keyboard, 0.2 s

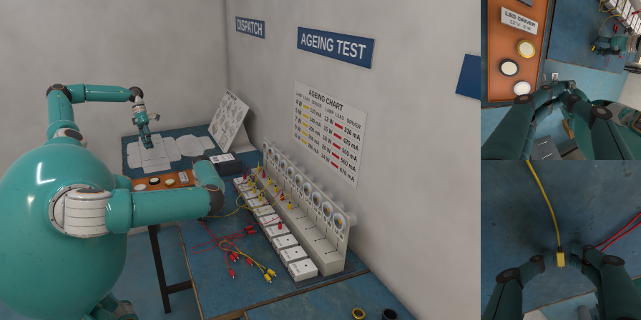R -176 807 1110, -4 100 1, -7 0 -100, 24, tips 0 -21 145, 12 20 146, -12 20 147. L -426 594 1351, 24 86 -45, 41 -51 -75, 0, tips 0 5 144, 12 -3 146, -12 -3 146. Base. Camera 824, -2 45 89, 100 3 0

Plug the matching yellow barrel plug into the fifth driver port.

R> x16 thumb 0 7 0 index 0 -8 0 middle 0 -3 0
